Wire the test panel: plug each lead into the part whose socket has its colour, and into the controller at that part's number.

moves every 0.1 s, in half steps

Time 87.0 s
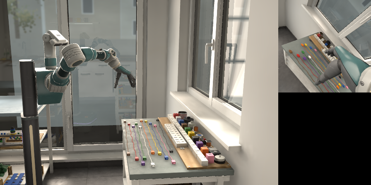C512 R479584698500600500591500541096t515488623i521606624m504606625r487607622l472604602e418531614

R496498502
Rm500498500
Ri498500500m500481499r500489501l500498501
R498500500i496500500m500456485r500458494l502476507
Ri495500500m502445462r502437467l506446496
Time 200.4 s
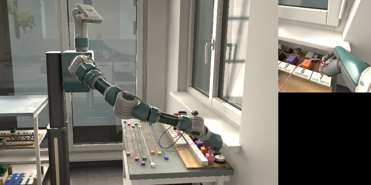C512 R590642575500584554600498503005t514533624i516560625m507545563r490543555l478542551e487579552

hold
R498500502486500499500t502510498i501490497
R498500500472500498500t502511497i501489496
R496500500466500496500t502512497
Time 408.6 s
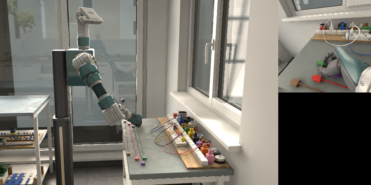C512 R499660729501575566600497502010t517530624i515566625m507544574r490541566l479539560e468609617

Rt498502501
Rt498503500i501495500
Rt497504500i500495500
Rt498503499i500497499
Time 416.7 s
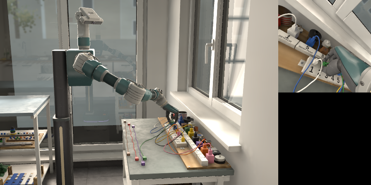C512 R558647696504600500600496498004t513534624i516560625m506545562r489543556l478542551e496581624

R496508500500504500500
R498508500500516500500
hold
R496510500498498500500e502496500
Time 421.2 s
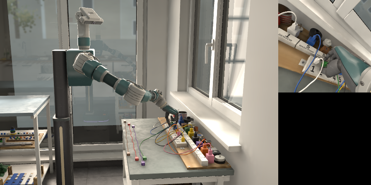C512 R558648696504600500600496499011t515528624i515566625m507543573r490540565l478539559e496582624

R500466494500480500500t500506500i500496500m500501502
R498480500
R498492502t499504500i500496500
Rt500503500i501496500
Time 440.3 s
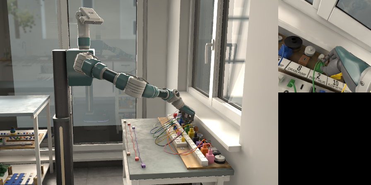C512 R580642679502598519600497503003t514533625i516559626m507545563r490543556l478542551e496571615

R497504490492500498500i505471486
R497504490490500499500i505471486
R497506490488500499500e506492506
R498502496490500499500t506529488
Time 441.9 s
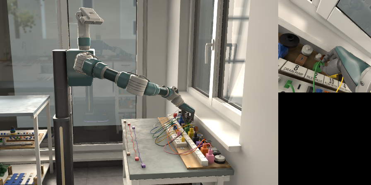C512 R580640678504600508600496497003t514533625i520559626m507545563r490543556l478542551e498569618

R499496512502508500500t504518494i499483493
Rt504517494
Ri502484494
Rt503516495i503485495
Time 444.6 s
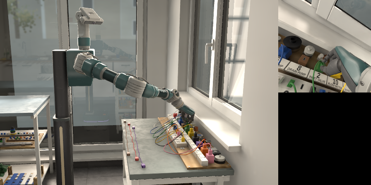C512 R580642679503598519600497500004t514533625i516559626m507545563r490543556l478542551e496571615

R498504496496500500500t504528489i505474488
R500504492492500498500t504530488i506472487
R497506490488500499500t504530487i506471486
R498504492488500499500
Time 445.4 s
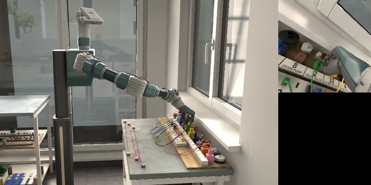C512 R580643676504600507600496501003t513534625i516559626m507545563r490543556l478542551e497571616

hold
hold
hold
R496492502508500502500t505526490i505475489
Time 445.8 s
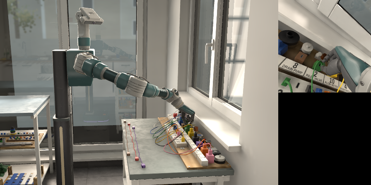C512 R580643676504600507600496501003t513534625i516559626m507545563r490543556l478542551e497571617

R498484502518500501500t504523492i504478491e493492482
R498484500526498501500t504521493i504480492
R498488502530498502500t503519494i503481493
R496494502530498502500t504518494i502482493
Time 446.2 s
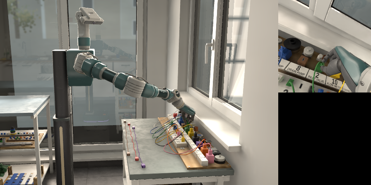C512 R580640677502596527600497501004t512533625i516559626m507545563r490543556l478542551e495570612

R498494502530498502500i501483494
R496498504528498502500t505517494i503484494
R498500506524500501500t504516495i502484494
R496500506514500501500
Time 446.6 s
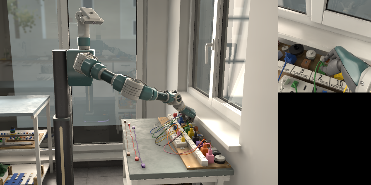C512 R580640678501589545600498501004t513533625i516559626m507545563r490543556l478542551e492572609

hold
hold
R498500502i502485495
hold
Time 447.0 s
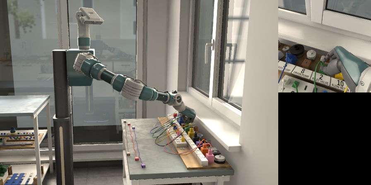C512 R580640678501589545600499501004t513533625i516559626m507545563r490543556l478542551e492573609

R496500502502500500500t504518494i503482493
R496508498512500499500t504523492i504477491
R498514492520500501500i504477490
R500512492516500501500
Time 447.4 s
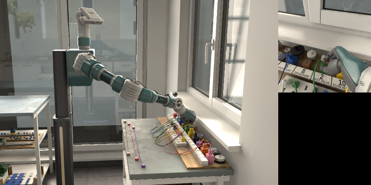C512 R580641677500584554600499501004t514533625i516559626m507545563r490543556l478542551e491574608

Rt504524491
Ri504478491
hold
R496502502
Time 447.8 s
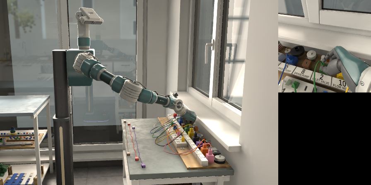C512 R580641677500584555600499501004t514533625i517559626m507545563r490543556l478542551e491575608

hold
Rt504526490i503476489
R496502502488500499500t505527489i503474488
R496504500474500497500t505528489
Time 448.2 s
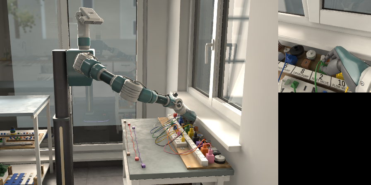C512 R580642677501586550600498502004t514533625i516558626m507545563r490543556l478542551e491574608

R496504500466500498500
R494504500464500498500e515484515
R496504500464500496500
R498504500464502496500
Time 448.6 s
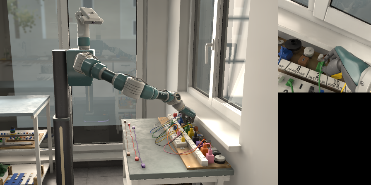C512 R580642677502595531600497502004t516533625i516559626m507545563r490543556l478542551e494571611

R498506500464502496500
R496504500464500496500
R496502502474500497500
R496502504
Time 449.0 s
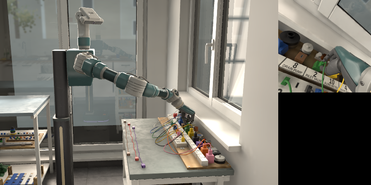C512 R580642676504600509600495503004t515533625i516559626m507545563r490543556l478542551e497570616

hold
hold
hold
hold
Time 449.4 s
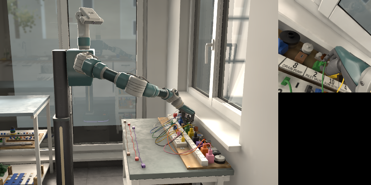C512 R580642676504600508600495503004t515533625i516559626m507545563r490543556l478542551e497570616

R496504504500504500500
R496504504500508500500t503529488i504473487
R498506504498510500500
R498508502
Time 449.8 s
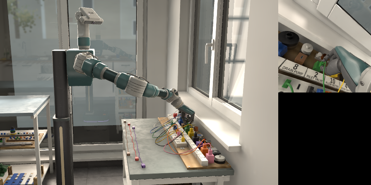C512 R580643677505600508600496498003t514533625i517559626m507545563r490543556l478542551e497571617

R496508500498498498500
R496510500500492498500
R496512500500502500500e500502502
R496512500498512500500e505502510
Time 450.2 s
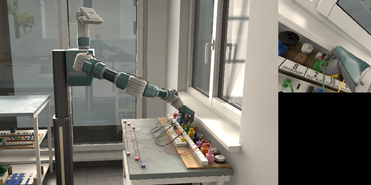C512 R580643677505600508600495499003t514534625i518559626m507545563r490543556l478542551e497571617

R496514502498506500500
R496514502498496500500
R496516500498502500500
R496518500500512500500
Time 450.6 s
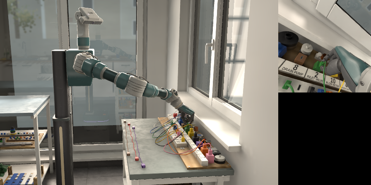C512 R580643677506600508600494495003t514533625i518559626m507545563r490543556l478542551e498571618

R496518500500504500500
R496518500498492500500
R496518498498490500500
hold
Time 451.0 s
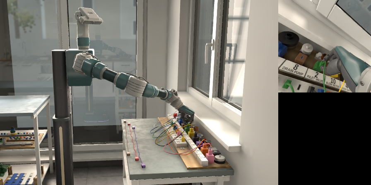C512 R580643677507599508600494498003t514533625i518559626m507545563r490543556l478542551e497571617

R496518500
hold
R496518500498502502500t505533485i505469484
R496520500498508502500t505536482i505466481
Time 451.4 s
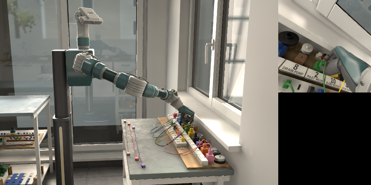C512 R580644677506599508600494497003t513534624i516559626m507545563r490543556l478542551e497571617

R496520500498512500500t506537482i506465481
R496516500498504500500
R496518500498494500500
R496520500498492500500
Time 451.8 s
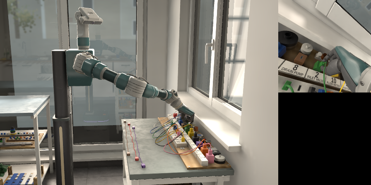C512 R580644677506599508600494495003t513534624i516559626m507545563r490543556l478542551e498572618

R496524502498494502500
R496526502498500502500
R494528502
R494528500498502500500
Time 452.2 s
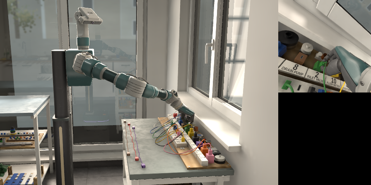C512 R580644677506599508600494497003t513534624i516559626m507545563r490543556l478542551e498572618

hold
hold
R496514502
R496500502
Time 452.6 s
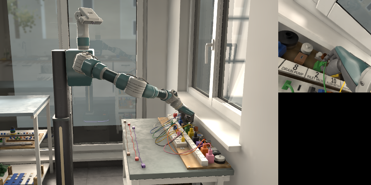C512 R580644677506600507600494496003t513534624i516559626m507545563r490543556l478542551e497572618

R496496502
R496494502
R496494502500500500500
hold
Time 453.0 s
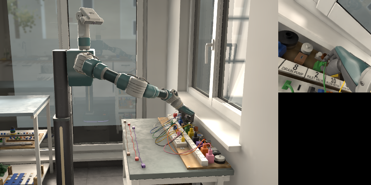C512 R580644677505600507600495496003t513534624i516559626m507545563r490543556l478542551e497572618

hold
R496498502
R498502502t507537482
Rt506528488i505473487m500500502r500499502l500499501
Rt503510496i501491496m500497504r500499504l501498505
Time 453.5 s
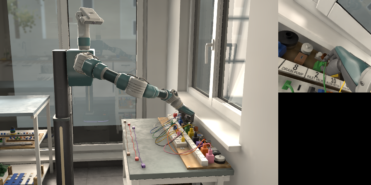C512 R580644677506600507600495496003t513534624i516559626m507545563r490543556l478542551e497572618

Rt502496500i499505500m500499509r501497507
Rt502495500i499507500r500498507l501498506
Rt503495500i499507500m499501505r500499505l500499504
Ri500504500r500500502
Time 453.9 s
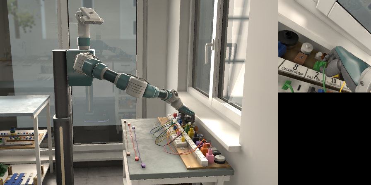C512 R580644677506600507600495496009t514530624i515564625m507543572r490540564l479539557e497572618

Rt501499500i500501500m500500502r500500502l500500501
R496494500i500499500
R494474496m500500501e501482490
R487452489
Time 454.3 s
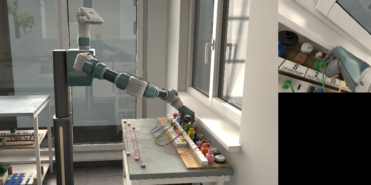C512 R580642677505600507600495496011t515528624i515566625m506543574r490540566l478539559e497570617

R474442467
R457444446
R446454427496498500500
R440466421490496501500
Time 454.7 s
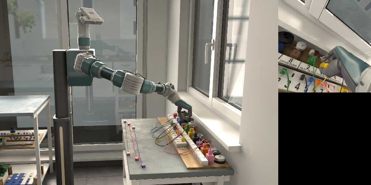C512 R572631666506600506600494497011t515528624i515565625m506543574r490540566l478539559e491564603

R439478419488496501500e448470429
R437484419486496499500
R437488419484494499500
R435492417484494501500
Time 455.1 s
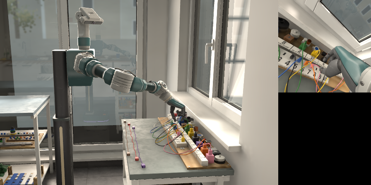C512 R559627648507600496600493501011t515528624i515565625m506543574r490540566l478539559e479559588

R437494417484494501500
R437496417484494501500
R435498419482494499500
R435500417482494499500
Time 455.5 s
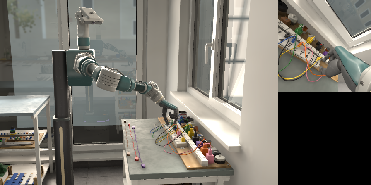C512 R546625629508598484600493506011t515528624i515565625m506543574r490540566l478539559e464555577

R437502417482494501500
R437504417482494501500
R437504419484494499500
R435506419484494499500
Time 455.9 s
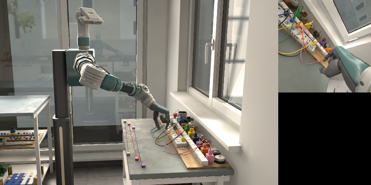C512 R534626612509596473599494511011t515528624i515565625m506543574r490540566l478539559e447550570

R435510417484494499500
R437512417484494499500
R437516417484494501500
R440524421486494501500e434478496
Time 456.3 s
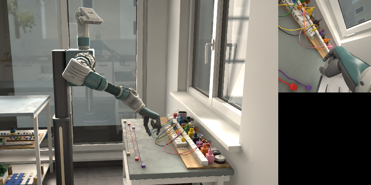C512 R519628591511591461598495517011t515528624i515565625m506543574r490540566l478539559e430544567

R442534423486496499500e444482497
R444544427488496499500e458490500
R455560442492498500500
R468574460
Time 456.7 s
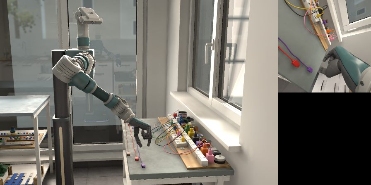C512 R509636577513588454598497521011t515528624i515565625m506543574r490540566l478539559e421542566

R485568479
R494554492
R498528500
R498508502
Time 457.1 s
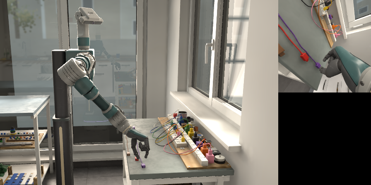C512 R506650572512588454598497521011t515528624i515565625m506543574r490540566l478539559e427545566

hold
R498498502
R500500500498500498500
R500510496484500497500
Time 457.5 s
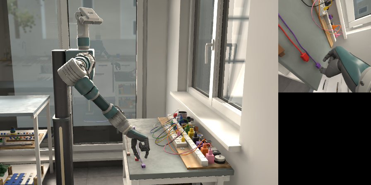C512 R505650572513587453598497521011t515528624i515565625m506543574r490540566l478539559e427545566

R502520494472500494500
R502526496465502492500
R500530502465502492500
R500532504474500493500
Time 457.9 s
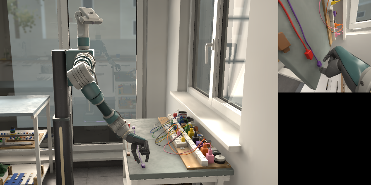C512 R506655570516574435598497521011t515528624i515565625m506543574r490540566l478539559e438551568

R498530504484500497500
R496518502492500498500
hold
hold
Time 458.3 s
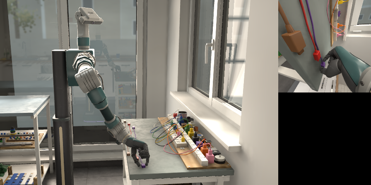C512 R506658570518568429598497521011t514528624i515565625m506543574r490540566l478539559e444554569

hold
Rt501504500i500495500
hold
Ri501495500
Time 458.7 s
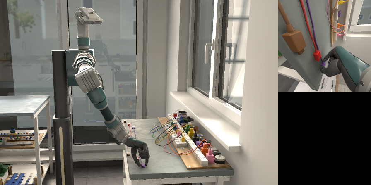C512 R506659570518568429598497521007t513531624i515563626m506543574r490540566l478539559e444554569

Rt502504501i501494500
Ri501493500
Rt501501500i500496499
Rt502506498i501492497m500500499r500501498
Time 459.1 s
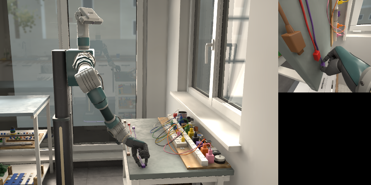C512 R506658571518568429598496521005t514532625i515561627m506543574r490540566l478539559e444554569

Rt502511496i502488495m500500497r500500497l501500497
Rt503513495i503487495r500500497
Rt503514496i503486496m500500497r500500497
Ri502486496m500500497r500500497l501501497
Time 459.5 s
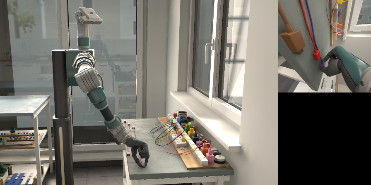C512 R506658570518568429598496521004t514533624i516559626m506544571r490540563l479539556e444554569

R496502502m500500497r500500497
hold
R496488500t503519493i504481492m500500497r500501497l500500498
R496464502t503522492i504479491m500500497
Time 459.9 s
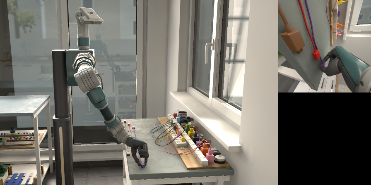C512 R506657570518568429598497521003t514533624i517559626m506544567r490540559l479540553e444554569

R500434504504502500500t503519494i503482493m500500497r500501497l500501498
R501412510508502502500t503512497i500488496m500500497
R509404520516502503500t503510497i499490496r499501498l500501499
R520404531526502503500i499490497m500501498l500501499
